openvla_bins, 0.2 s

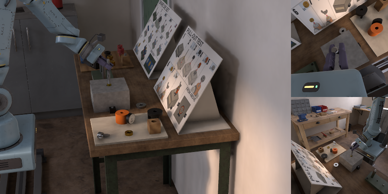R -140 -117 1861, 81 58 9, -19 41 -89, 11. Camera 801, -2 -91 -40

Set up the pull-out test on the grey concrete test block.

128 135 131 128 128 128 0
